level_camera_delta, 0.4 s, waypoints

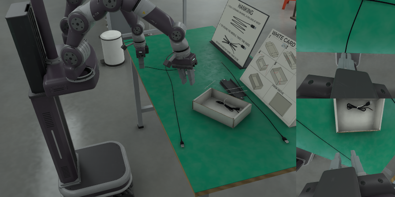R 124 648 1060, 19 98 -3, 80 -17 -58, 29. L -91 775 1461, 1 100 -1, 9 -1 -100, 2. Base. Camera 838, -4 56 82, 100 7 0

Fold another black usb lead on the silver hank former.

R501501499 L539452631503561499498 B500500500
